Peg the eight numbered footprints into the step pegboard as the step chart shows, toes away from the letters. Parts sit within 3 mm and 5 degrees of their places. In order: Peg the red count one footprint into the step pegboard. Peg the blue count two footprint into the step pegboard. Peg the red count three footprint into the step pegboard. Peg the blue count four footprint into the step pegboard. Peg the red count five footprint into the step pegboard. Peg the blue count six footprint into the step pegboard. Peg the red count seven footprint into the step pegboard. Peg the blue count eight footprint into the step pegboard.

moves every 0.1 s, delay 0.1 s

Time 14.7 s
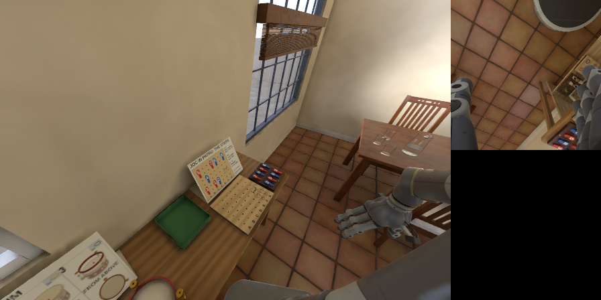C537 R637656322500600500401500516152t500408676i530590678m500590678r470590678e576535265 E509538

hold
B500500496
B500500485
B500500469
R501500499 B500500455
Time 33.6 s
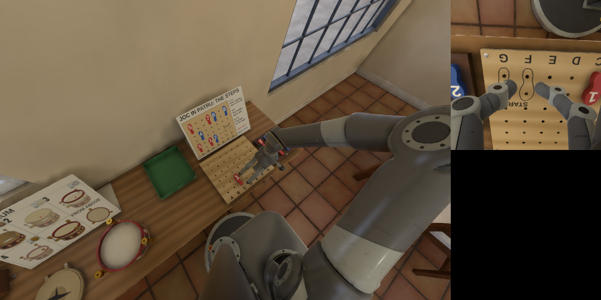C562 R551703333498600498419497442026t500474676i530622660m500523678r470624657e587557282 E556562

R537500526i500503497
R536501526501499499500
R535502525
R530503521
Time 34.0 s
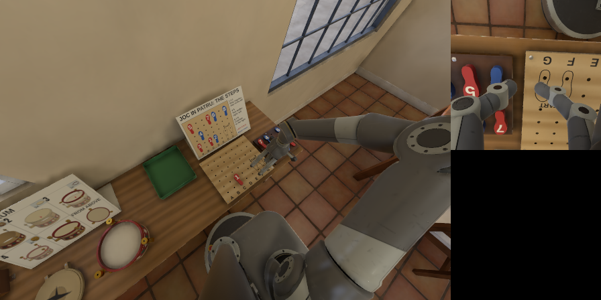C562 R569704346498600498419498441026t500474676i530621660m500523678r470625657e596564282 E556562

R522505515
R513506509i500503497
R506505505
R502503502
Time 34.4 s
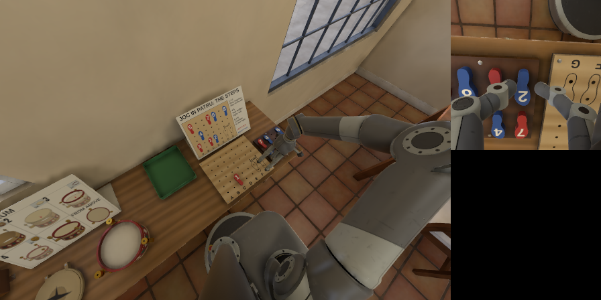C562 R576706350498600499419498441026t500474676i530621661m500523678r470625657e599568283 E556562

Ri500503497
hold
Ri500503497
Ri500503497
R500503500i500503497
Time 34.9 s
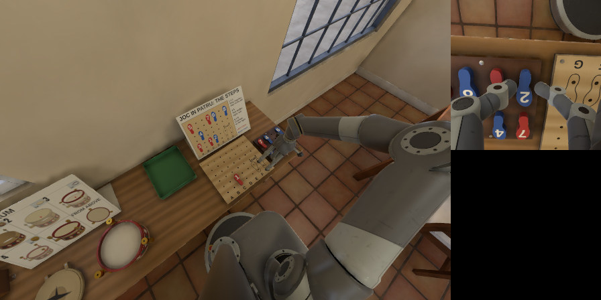C562 R576706350498600499419498441026t500474676i530619662m500523678r470625657e599568283 E556562

R500508500i500503497
R500512500i500503497
R500513500
R500511499i500505496e504509503
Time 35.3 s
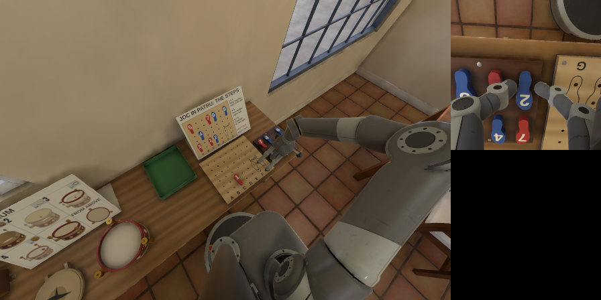C562 R576710350498600499419498441026t500474676i530616664m500523678r470625657e599570285 E556562

R500508499i500506495
R501505500
Ri500505496
Rt500499500i500505496
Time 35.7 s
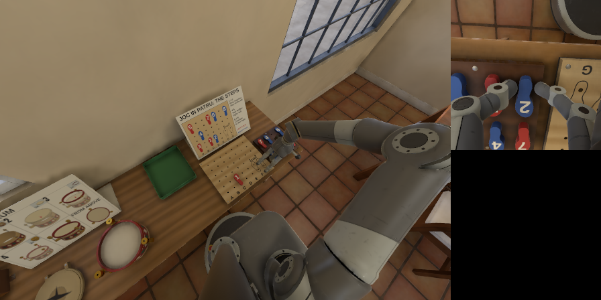C562 R576713350499600499419498441025t500475676i530619662m500523678r470625657e600573286 E556562

Ri500505496
Ri500503497
Rt500504501m500494500
hold
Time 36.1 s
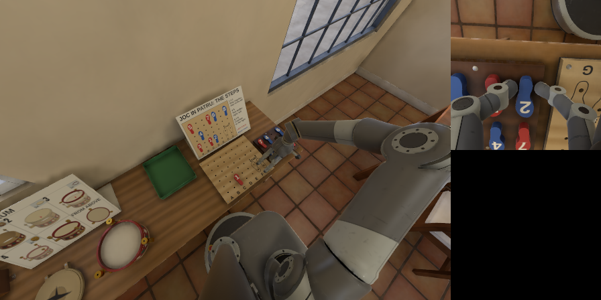C562 R576713350499600499419498441025t500475675i530623658m500523678r470625657e600573286 E556562

Rm500494500
Rt500506500m500499500
Rt500503499m500495498r500499501
Rt500505498i500494505m500491497r500494505
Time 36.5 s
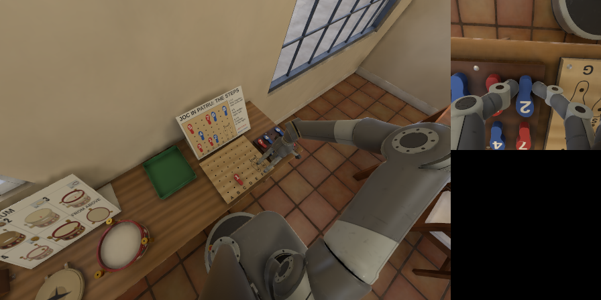C562 R577713351499600499419499441019t500477677i530624657m500520679r470625657e600573286 E556562

R499499499i500493506m500490496r500493506
R499494499t500506498i500492506r500492506
R498486499t500505498i500492506m500492497r500492506
R496478497t500504499i500492506m500495499r500492506
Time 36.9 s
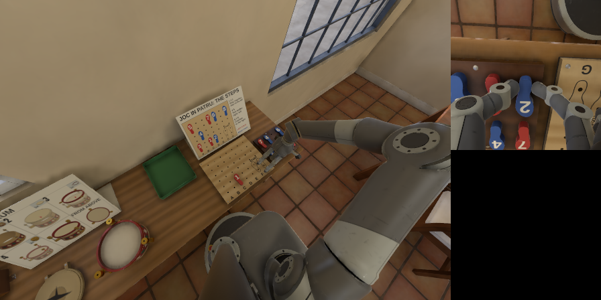C562 R576712350499600499419498441017t500478676i530618662m500518678r470618662e600572285 E556562

R488477491i500493505r500493505
R476481482m500494498
R466488475i500498501r500498501
R461494472
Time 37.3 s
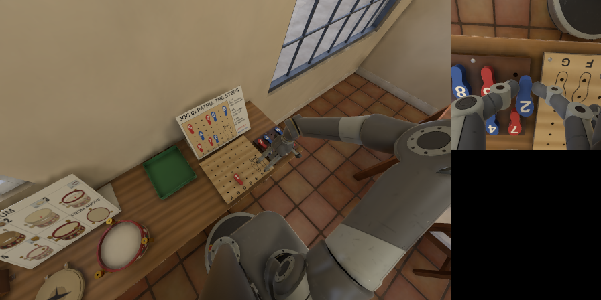C562 R570703346499600499419498441017t500478676i530610668m500519679r470610668e597564281 E556562

R459499471
R459500471
R459500471
R459500470m500493497
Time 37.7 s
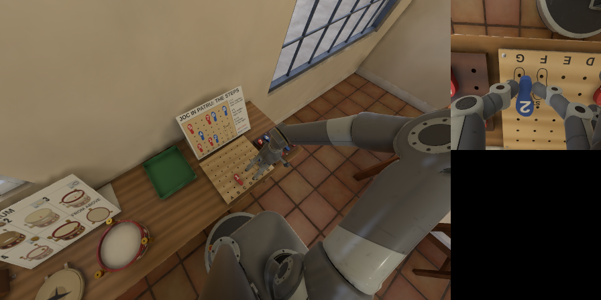C562 R550702332499600499419499441017t500478676i530609668m500519678r470609668e585555281 E556562

R461502471t500505498i500498501m500492497r500498501
R464504474i500496503r500496503
R472508479t500506498i500494503m500491497r500494503
R482512487i500494503r500494503
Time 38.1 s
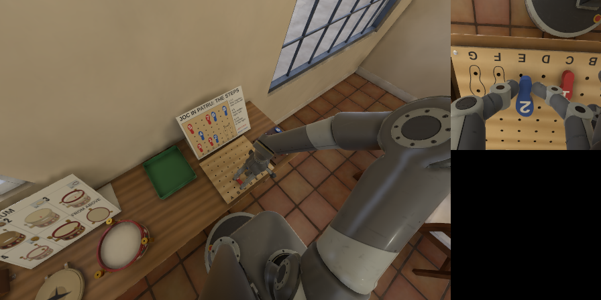C562 R534703320499600499419499441017t500478676i530607670m500518678r470607670e575552284 E556562

R490511493i500495503r500495503
R496507497t500504498i500500501m500494498r500500501
R499504499t500504499i500504498r500504498
Ri500505497r500505497
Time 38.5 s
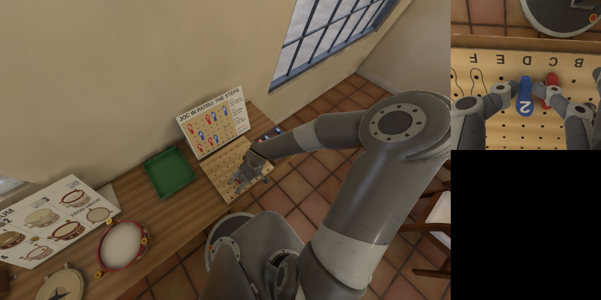C562 R530707318499600499419498441017t500478676i530602673m500518678r470602673e572553287 E556562

Ri500505497r500505497
Ri500504497r500504497
hold
R500502500
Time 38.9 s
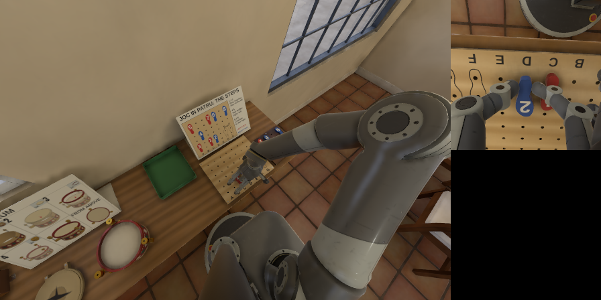C562 R530707318499600499419498441017t500478676i530608670m500518678r470608670e572554287 E556562

R499505501500502500500e502506505
R499507501e502507506
R500506501e499505505
R500506500e498504504
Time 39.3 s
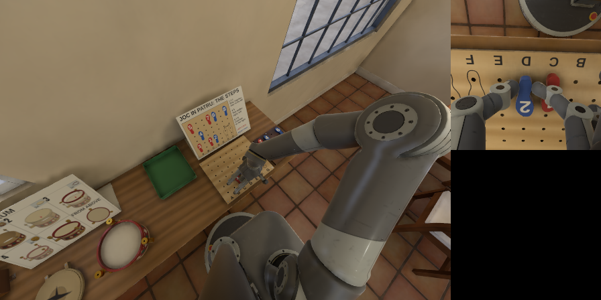C562 R530709318499600499418498443017t500478676i530609668m500518678r470609668e573556289 E556562

R500506500e498504504
R500505500e498503503
R500503500e498502502
hold
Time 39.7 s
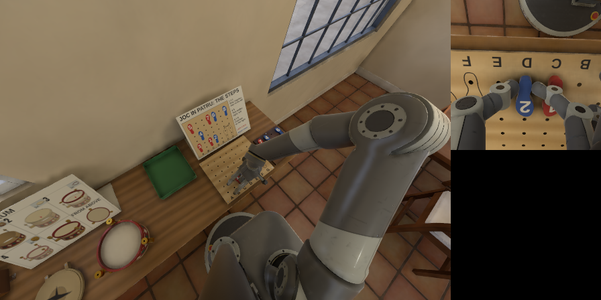C562 R530712318499600499418498443017t500478676i530609668m500518678r470609668e572558291 E556562

hold
R500501500t500502499i500501500m500497499r500501500
Rt500499500i500499500m500499500r500499500
Rt500498500i500499500m500501500r500499500
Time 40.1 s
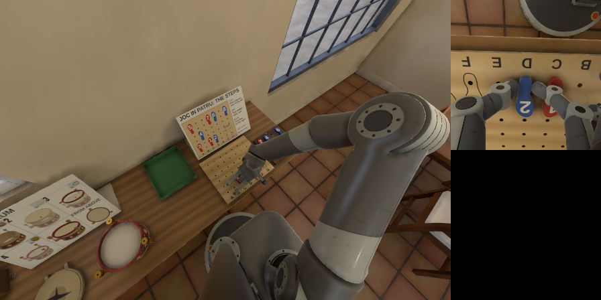C562 R530712318499600499418498443017t500478676i530609668m500519678r470609668e572558291 E556562

Rt500497500m500503500
Rt500496500i500501500m500504499r500501500
Rt500496500
Rm500504500
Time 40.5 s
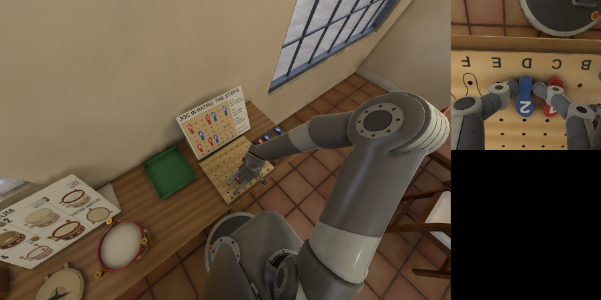C562 R530712318499600499418498443021t500476676i530609668m500520678r470609668e572558291 E556562

Rt500496501m500504501
R500497499
R500492499m500504502
R503486502t500500501
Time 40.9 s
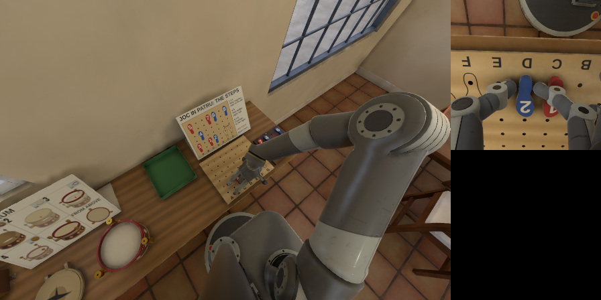C562 R530712318498600499418498443026t500473676i530609668m500522678r470609668e572557290 E556562

R509481507t500502500i500507495m500501500r500507495
R519483514t500502499i500511492m500499499r500511492
R530489521i500512491r500512491
R537495526i500509493m500499500r500509493
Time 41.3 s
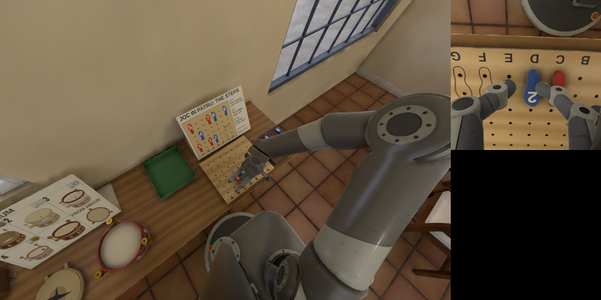C562 R534705321499600499418498443028t500473677i530615665m500525678r470615665e577554285 E556562

R540498529
R541500530i500503497r500503497
R541501530
R541500530500499500500
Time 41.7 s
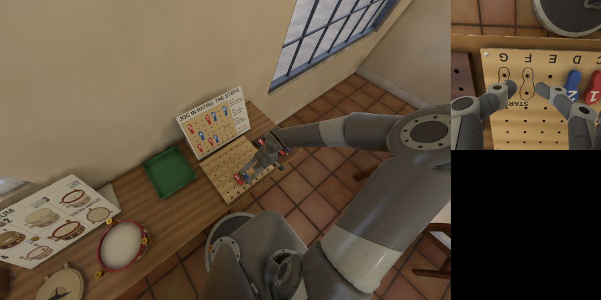C562 R551703333498600499418498443026t500474676i530623658m500524678r470623658e588558283 E556562

R542500529
R542500529i500501500
R541500529
R541500530
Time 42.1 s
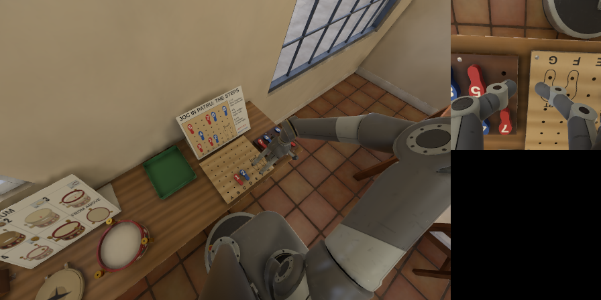C562 R570704346498600498419497442026t500474676i530625657m500524678r470624657e597565282 E556562

R541500530
R541500529
R541500529501499499500
R539501528
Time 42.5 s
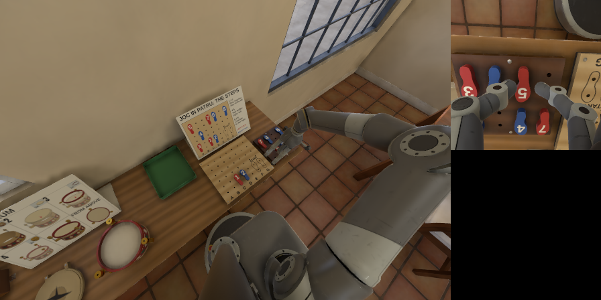C562 R588704359498600498419497442026t500474676i530625657m500524678r470624657e602573284 E556562

R536502526
R530504522
R522506516
R513506509
